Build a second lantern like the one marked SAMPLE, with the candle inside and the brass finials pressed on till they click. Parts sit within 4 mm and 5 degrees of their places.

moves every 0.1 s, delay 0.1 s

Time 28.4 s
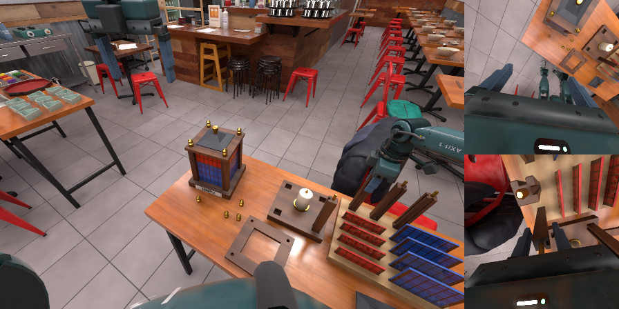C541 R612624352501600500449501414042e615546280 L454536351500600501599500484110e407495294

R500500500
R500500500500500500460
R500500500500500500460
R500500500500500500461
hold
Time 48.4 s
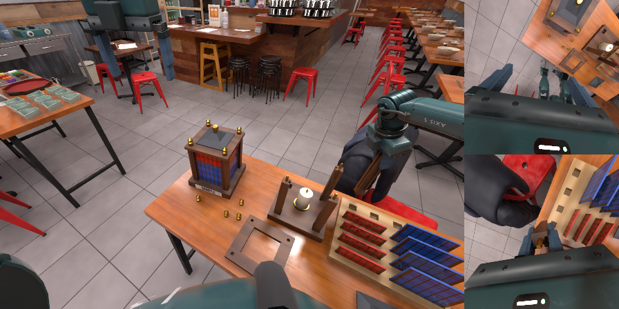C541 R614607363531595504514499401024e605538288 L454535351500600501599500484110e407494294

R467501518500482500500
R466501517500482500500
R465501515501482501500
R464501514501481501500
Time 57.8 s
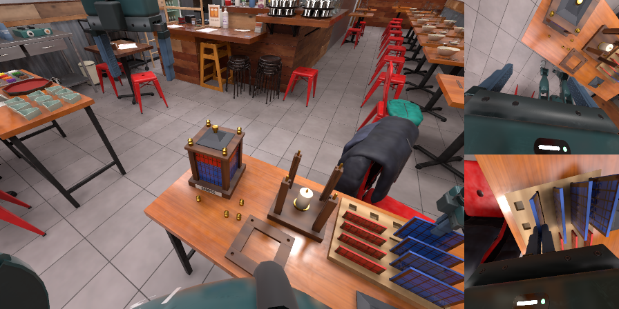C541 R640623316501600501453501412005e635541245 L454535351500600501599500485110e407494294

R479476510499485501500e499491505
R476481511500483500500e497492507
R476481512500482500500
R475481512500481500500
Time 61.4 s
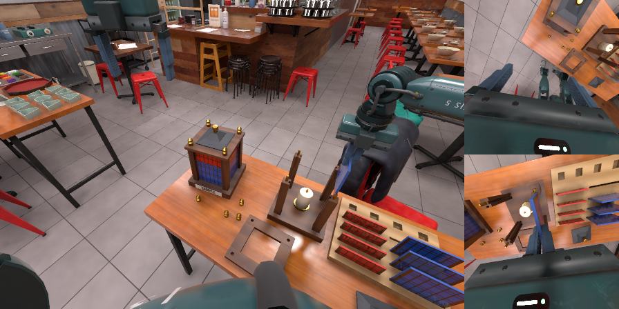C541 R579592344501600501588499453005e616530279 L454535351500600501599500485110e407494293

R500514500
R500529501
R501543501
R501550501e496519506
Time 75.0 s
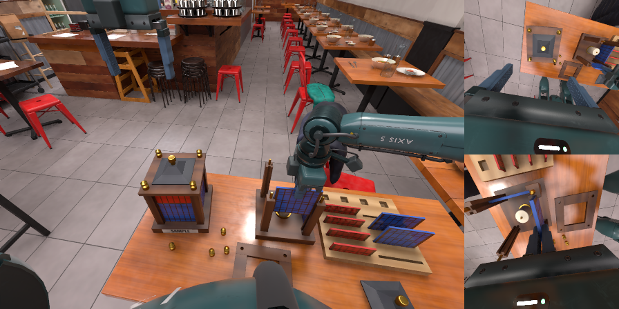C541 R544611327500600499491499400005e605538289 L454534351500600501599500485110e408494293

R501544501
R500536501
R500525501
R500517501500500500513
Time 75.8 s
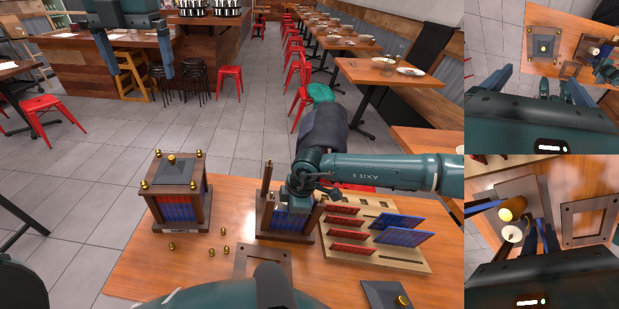C541 R544632328501600499491499400018e602547290 L454534351500600501599500484110e408494293

hold
R500497500
R500484500
R500468499
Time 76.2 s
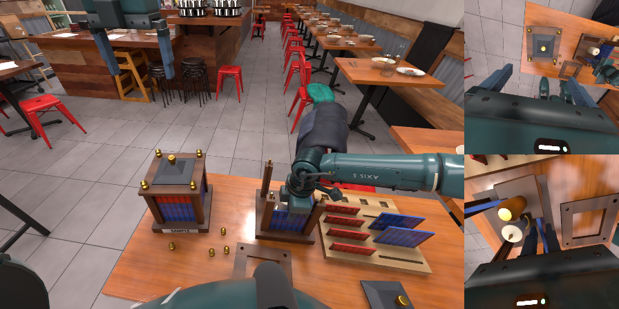C541 R544630327501600499491499400018e603546290 L454534351500600501599500484110e408494293

R505458499
R511454498500500500500
R518453497
R523457496500500500504
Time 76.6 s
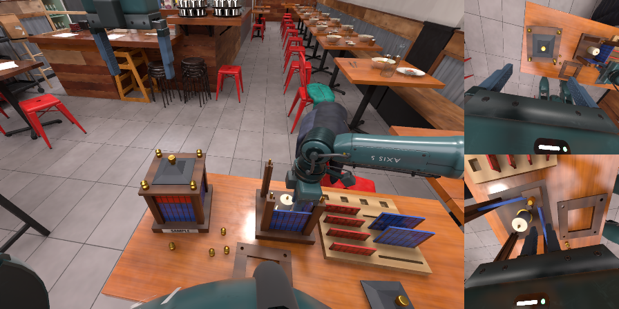C541 R548612327500600500491500400018e609536286 L454534351500600501599500484110e408494293

R528468496e519481481
R533480495
R540495494499501500500
R547507494
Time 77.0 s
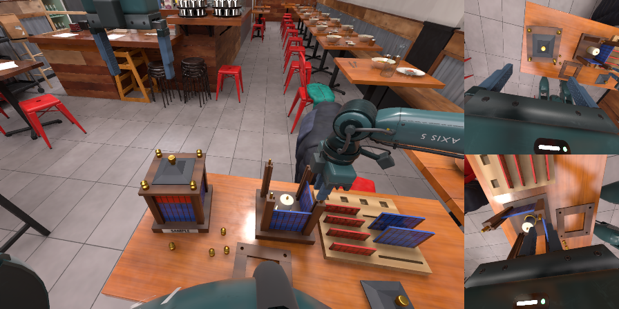C541 R561600325500600500491500400022e618531276 L454534351500600501599500485110e408494293

R550516494500501500500
R550519493
R549520493500501500500
R549520494
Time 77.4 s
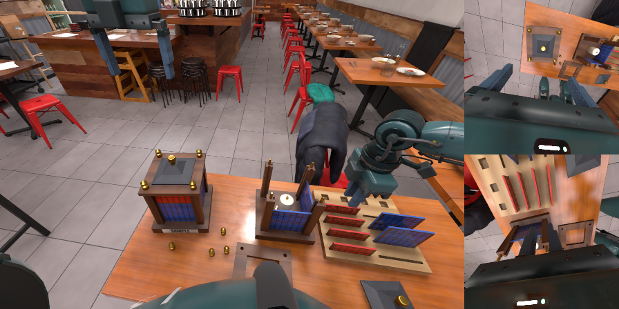C541 R582606323500600500490500401022e628536263 L454534351500600501599500484110e408494293

R549520493500501500500
R549520493e509504477
R549520493500501500500
R549519494
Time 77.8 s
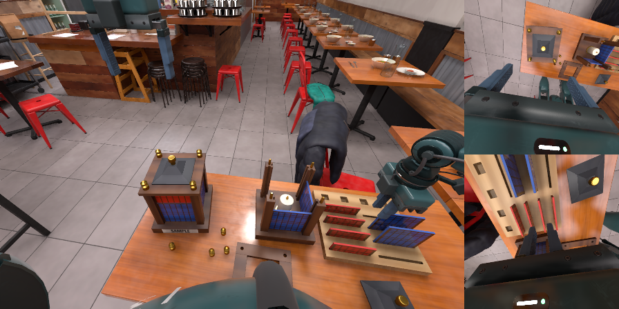C541 R604616320500600500489500401022e632539253 L454534351500600501599500484110e408494293

R547519494500501499500
R543518495
R534514495500501500500
R524509496
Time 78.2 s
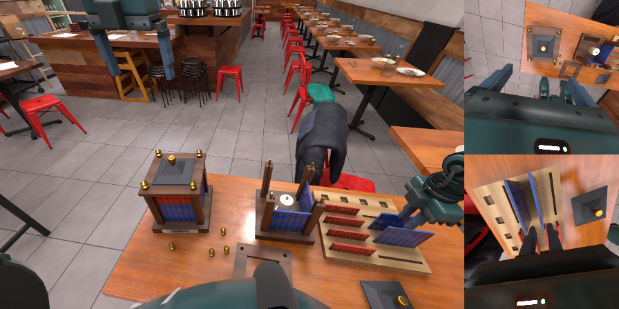C541 R623624318500600500487500401022e634542249 L454535351500600501599500485110e407494293

R513504498
R504502500
hold
hold
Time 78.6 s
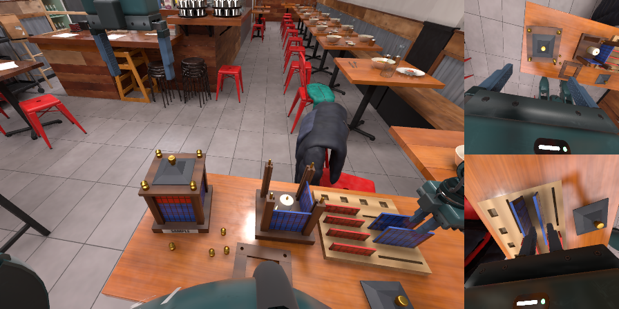C541 R628626318500600500487500401022e634542248 L454535351500600501599500485110e408494293

R500510500
R500519500501500499500
R500522500
R500520500
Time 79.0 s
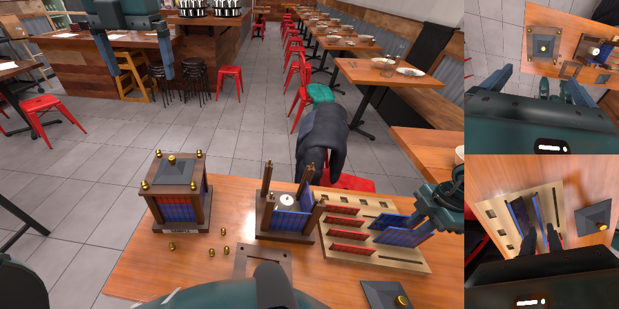C541 R628631317501600500487501401022e633544250 L454535351500600501599500485110e408494293

R500515500
R500510500
R500505500
hold
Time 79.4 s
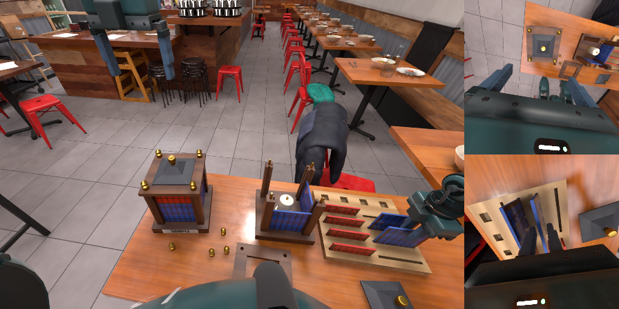C541 R628637317501600501487501401022e633546251 L454535351500600501599500484110e408494293

hold
R500500500500500500478
hold
hold
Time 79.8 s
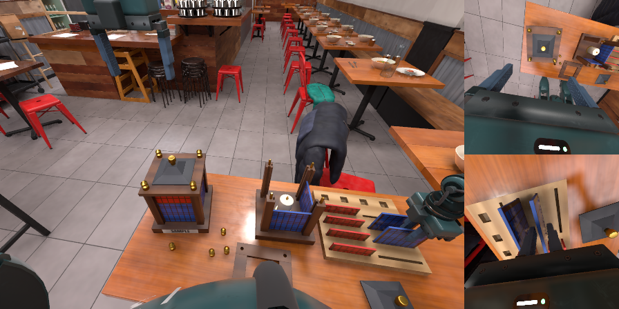C541 R628637317501600501487501401015e633546251 L454535351500600501599500484110e408494293

hold
hold
hold
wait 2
R499483500e502491498
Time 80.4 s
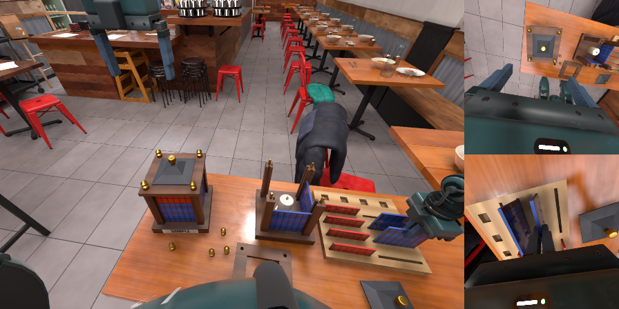C541 R628637317501600501487501401005e633546251 L454535351500600501599500484110e408494293

R498465501500501500500
R492456502500504500500
R484457504500507500500
R473463508499512501500
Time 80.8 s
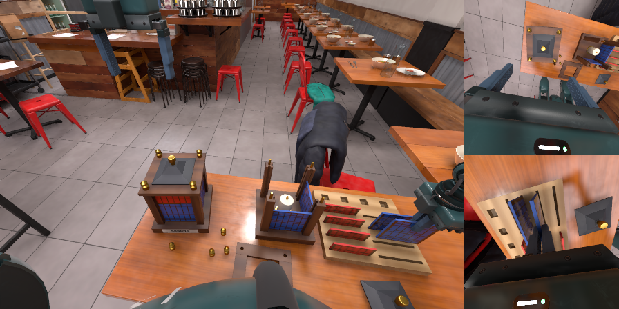C541 R626622318501600501483501401005e634540248 L454534351500600501599500484110e408494294

R464470511499516501500
R459473512500518500500
R458473513500518500500
R458473513500519500500e491488522
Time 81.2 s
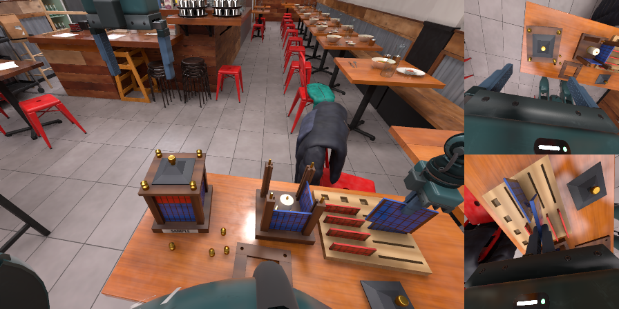C541 R610609323501600501460501408005e632537254 L454534351500600501599500485110e408494293

R458474513500519500500e489486524
R458474512500519500500
R457474512500519501500
R457473513500519501500
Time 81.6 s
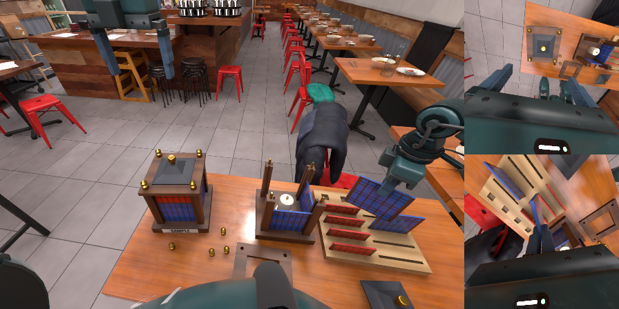C541 R591597328501600500436501423005e627531264 L454534351500600501599500484110e408494293

R458473513500518500500
R458474513500518500500
R458474513500519501500
R458477512500519501500e475484525
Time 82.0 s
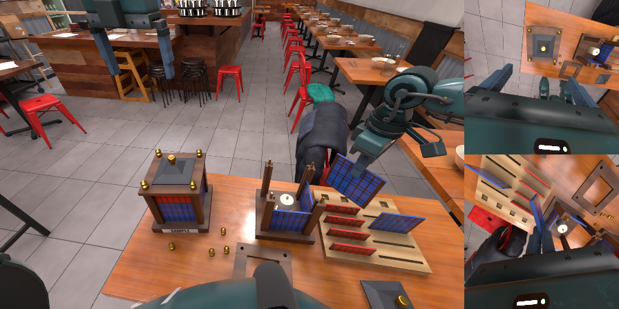C541 R573585333501600500417501444005e618525275 L454534351500600501599500485110e408494293

R458481512500519500500
R458486513500519500500
R458491513500518500500
R458493513500518500500
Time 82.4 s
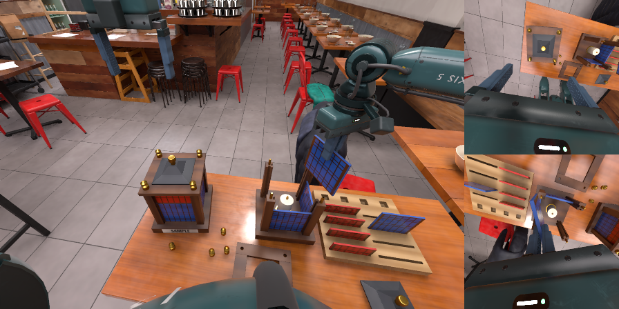C541 R554578338500600499405500470005e605520286 L454534351500600501599500485110e408494293

R458494512501519501500
R460499512501518501500
R464505511500516500500
R471508509500513500500
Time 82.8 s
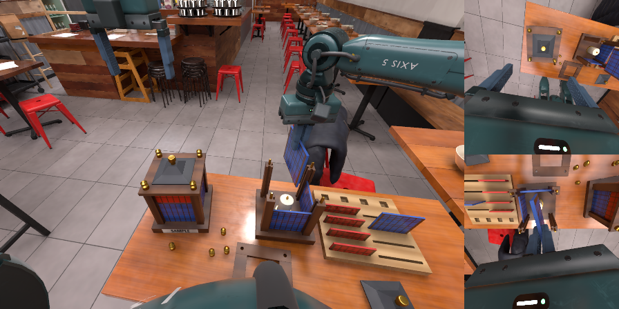C541 R537577344500600500400500497005e591519294 L454534351500600501599500485110e408494294

R479508506501509500500
R490505503500505500500
R497501501
hold
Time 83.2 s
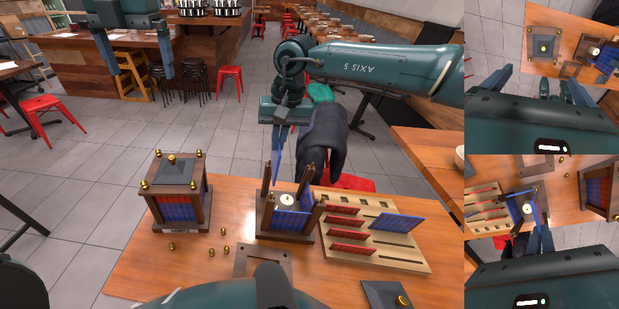C541 R529579346500600499400500509005e585520296 L454534351500600501599500484110e408494293

R500500500
R500502500
R501510500
R501519500500499501500
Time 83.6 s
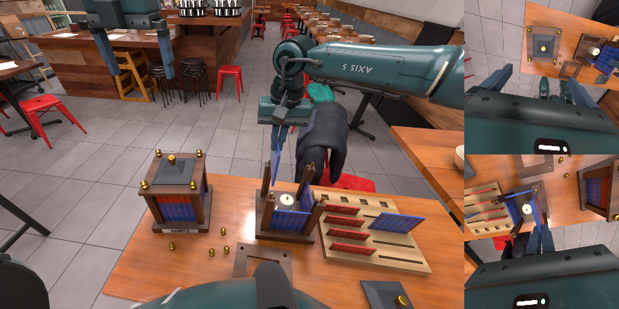C541 R529581346500600499400500509005e586521297 L454534351500600501599500484110e408494293

R500522501
R500520500500500500500
R500516500
R500511500
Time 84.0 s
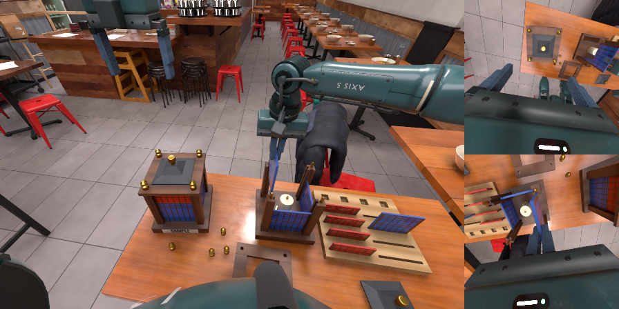C541 R529590346500600499400500508005e586526297 L454534351500600501599500485110e408494293

R500506500
hold
hold
hold
R500514500
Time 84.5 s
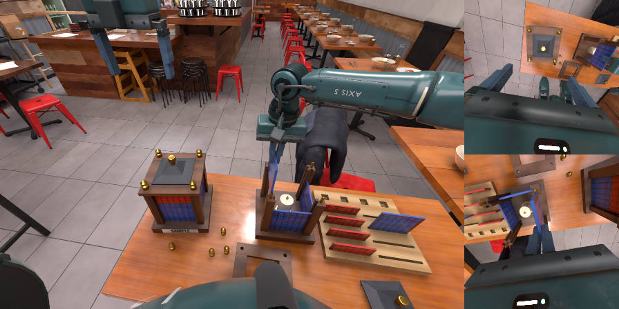C541 R529591346500600499400500508005e586526297 L454534351500600501599500485110e408494293

R500529501e497511503
R500543501
R500549501
R500553500
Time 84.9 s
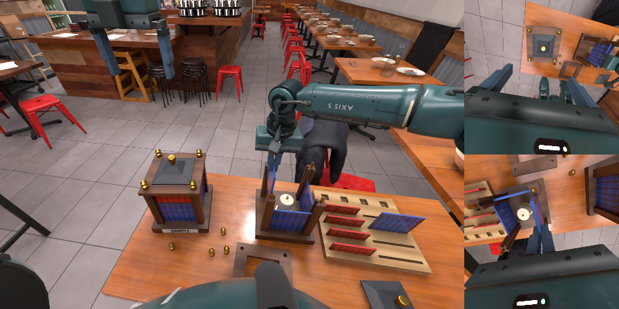C541 R529605346500600499400500508005e585534299 L454534351500600501599500485110e408494293

R501551500
R500544500
R500535501
R500525501
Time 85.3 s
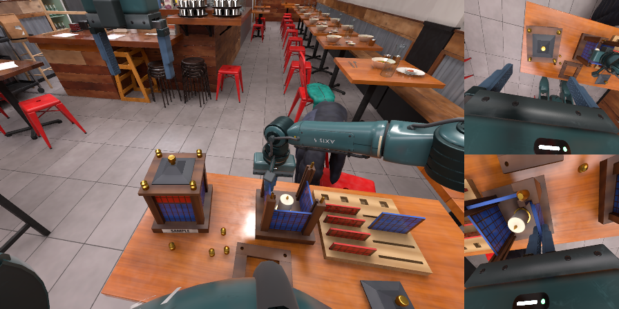C541 R529626346499600499400499508005e582545300 L454534351500600501599500485110e408494293

R500517500501500500513
R500508501
hold
R500500500
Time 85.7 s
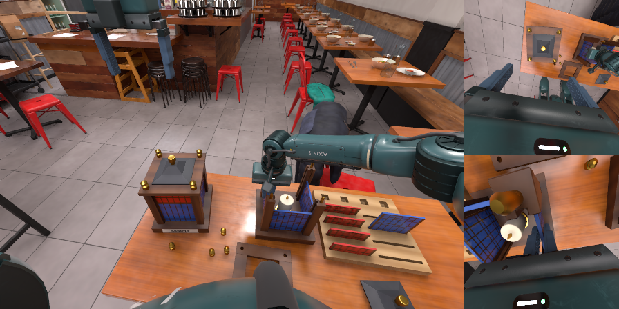C541 R529632346499600500400499508018e581548300 L454534351500600501599500484110e408494293

hold
hold
hold
hold
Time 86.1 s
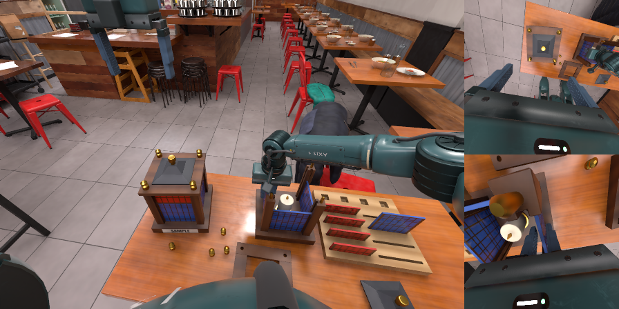C541 R529632346499600500400499508018e581547300 L454534351500600501599500484110e408494293

R500483500
R501466499500501500500
R504458499500502500500
R510461498500505500500
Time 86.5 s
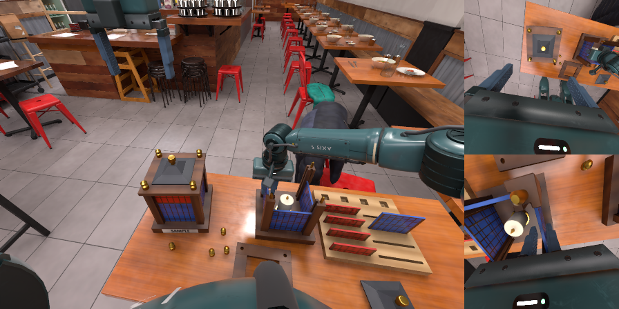C541 R530622346499600500400499509018e584541299 L454534351500600501599500485110e408494293

R519472497500509500500
R528487494499513500504
R535498493499516500500e525492488
R539502493500518500500
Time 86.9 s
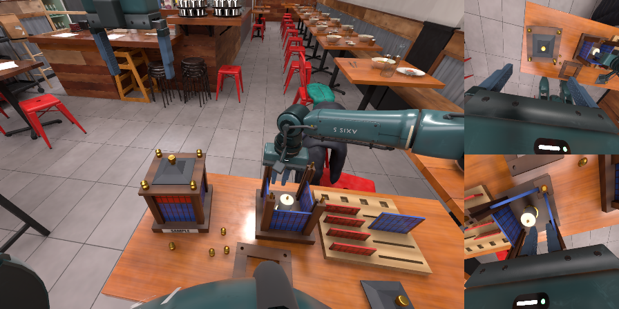C541 R539612344499600500403499524022e594535295 L454534351500600501599500484110e408494293

R540504493500518500500
R541505493500518500500
R541505493500519500500
R541505493500519499500
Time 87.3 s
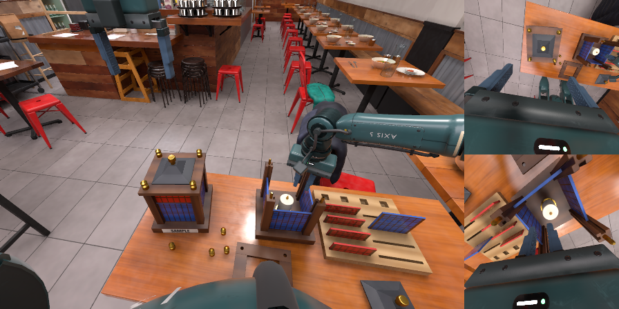C541 R557614341499600500413499550022e607535287 L454534351500600501599500484110e408494293

R540505493499518499500
R540504493500518500500
R540504492500519500500
R540504492500519500500
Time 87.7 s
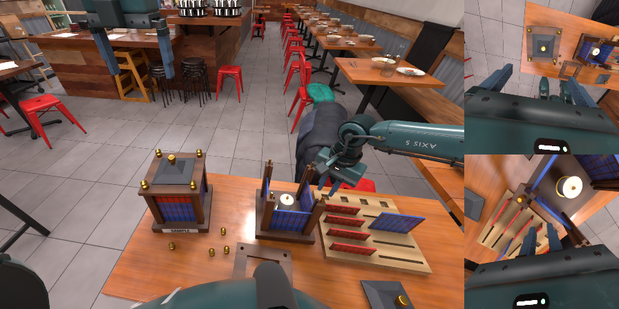C541 R574616338499600500431499572022e616535279 L454534351500600501599500485110e408494293

R540505493500519500500
R540505493500518500500
R541505492500518500500e513498482
R541505492500519500500e511499485
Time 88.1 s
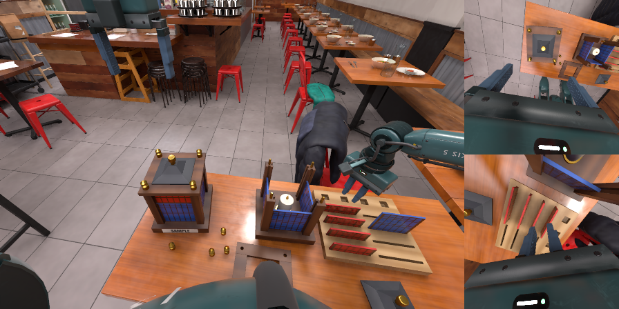C541 R592618335499600500454499589022e623536270 L454534351500600501599500485110e408494293

R540504493500519500500
R540504492499518500500
R540504492499518500500
R540505493500519499500
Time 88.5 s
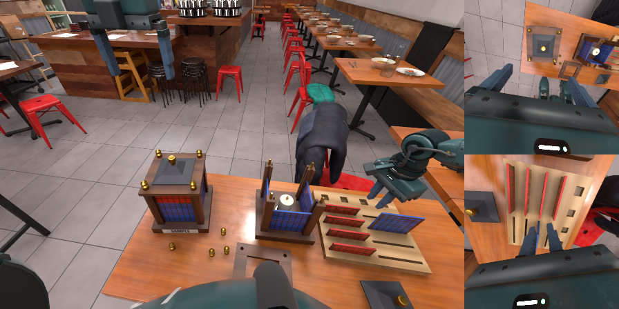C541 R610620332499600500481500598022e627537264 L454534351500600501599500485110e408494293

R539508493500518499500
R536509493500516500500
R528509495500513500500
R520508497500510500500
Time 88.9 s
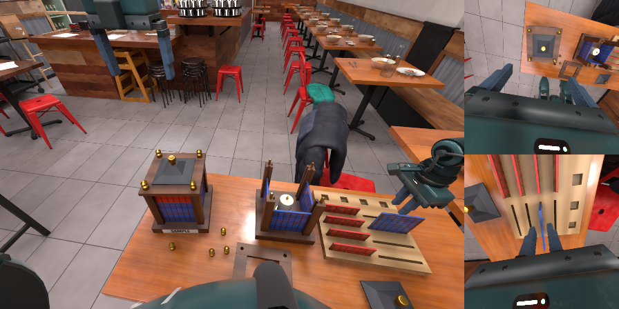C541 R626624329500600500507500600022e629540260 L454534351500600501599500485110e408494293

R510504499
R503501500
R500500500
hold
R500502500
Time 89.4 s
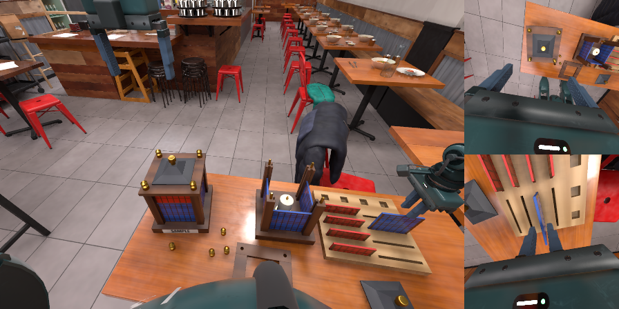C541 R630625329500600500513500599022e629540260 L454534351500600501599500485110e408494293

R500510500500501500500
R500519500
R500522500
R500520500
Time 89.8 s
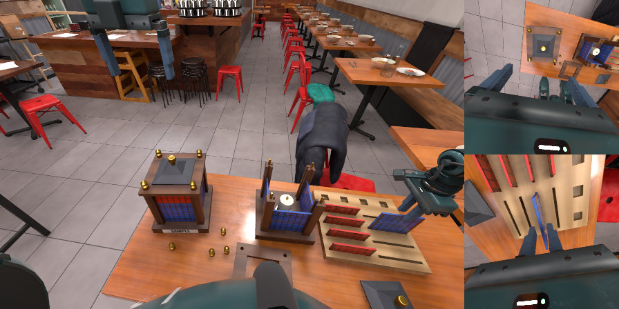C541 R630632329500600500514500599022e628543262 L454534351500600501599500485110e408494293

R500515500
R500510500
R500505500
hold
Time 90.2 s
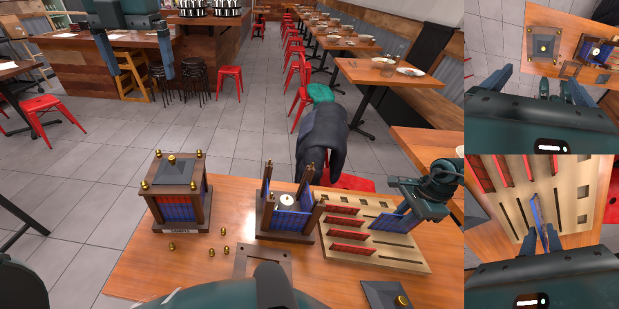C541 R630637329500600500514500599022e627546263 L454534351500600501599500484110e408494293

hold
R500500500500500499478
hold
R500500500500500500500
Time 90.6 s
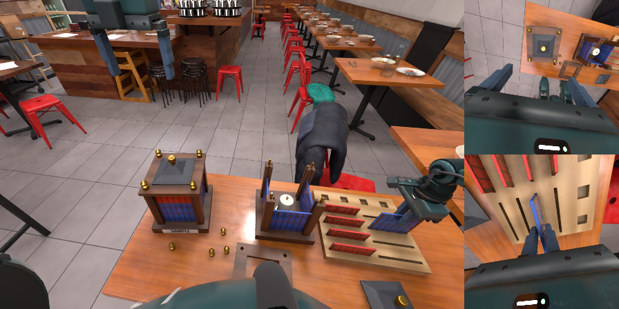C541 R630637329501600500514500599007e627546263 L454534351500600501599500484110e408494293

hold
hold
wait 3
R500483500
R499465500
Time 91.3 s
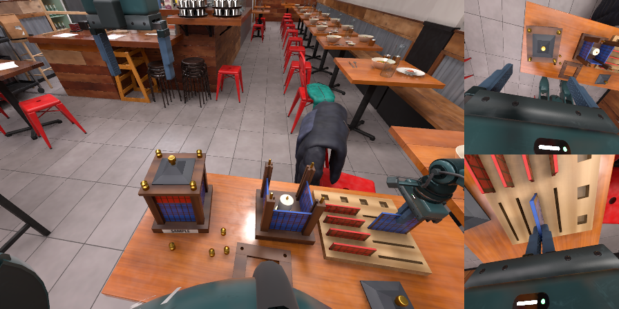C541 R630636329500600500514500599005e628544262 L454534351500600501599500485110e408494293

R493456502e505478493 Le500501500
R486457505
R474462510
R464469515499499500500
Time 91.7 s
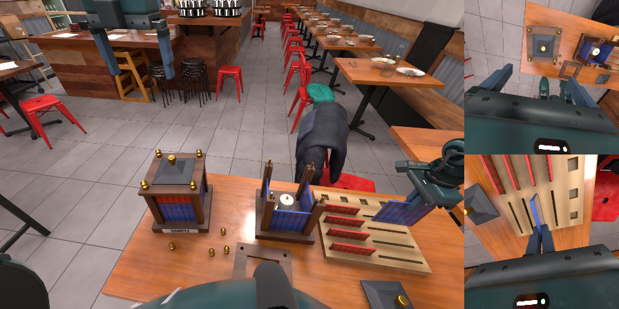C541 R626618330500600500514500599005e629536260 L454534351500600501599500485110e408494294

R458472517
R457473517500499500500
R456472518
R456473518500499501500
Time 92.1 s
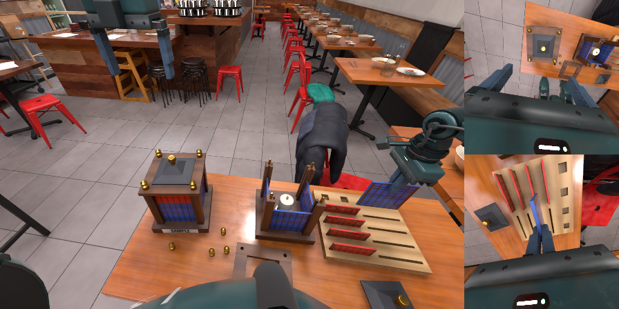C541 R607605338501600500512500599005e624531268 L454534351500600501599500485110e408494293

R456472518
R457473517e480484522
R456472517500499500500
R456472518
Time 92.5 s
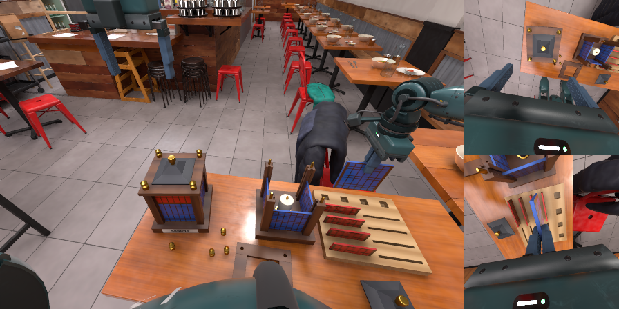C541 R588593345500600500512500599005e615525278 L454534351500600501599500485110e408494293

R456472518500499500500
R456472518
R456474517
R457478516500499501500
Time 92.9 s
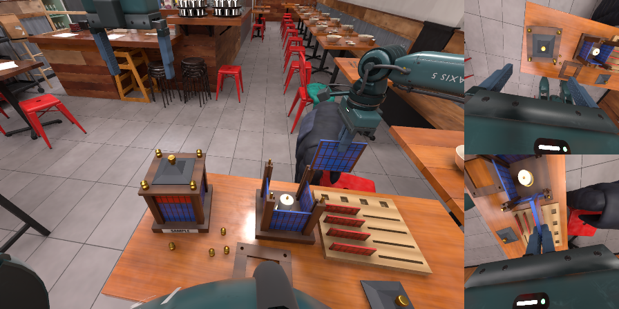C541 R569581353500600500510500599005e602520288 L454534351500600501599500485110e408494293

R459488516
R463500516501499500500
R470508513
R478509509
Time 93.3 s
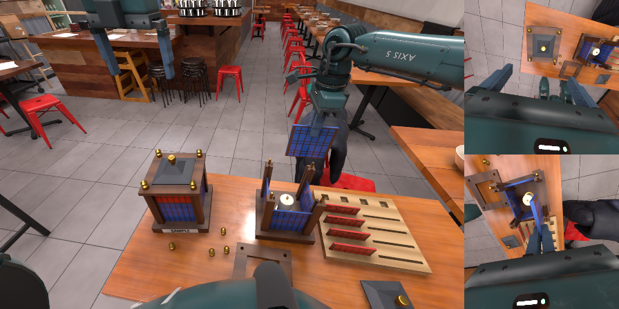C541 R552578359500600500509500600005e589520295 L454534351500600501599500485110e408494293

R488505505
hold
R500500500
hold
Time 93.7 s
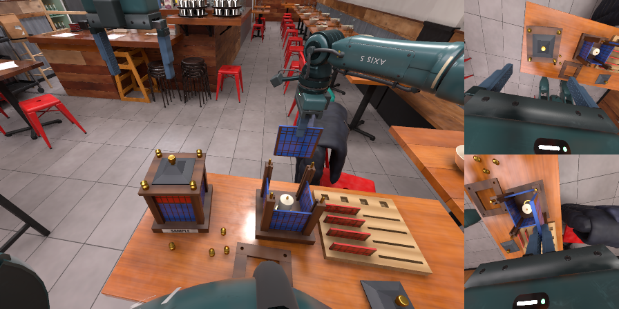C541 R547579361500600501509499600005e586521296 L454534351500600501599500484110e408494293

R500502500
R500510500499500499500
R501518500
R500521500
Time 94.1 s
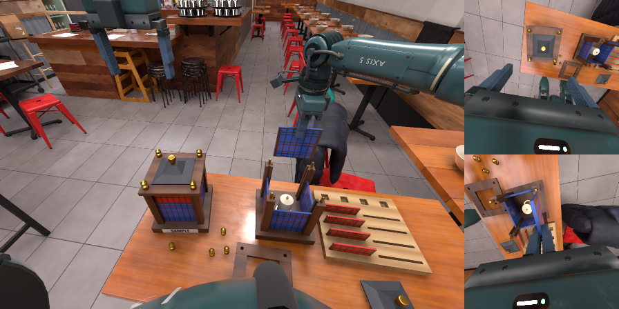C541 R547582361501600500509500600005e586523297 L454534351500600501599500484110e408494294

R500519500
R500516500
R500511500
R500506500
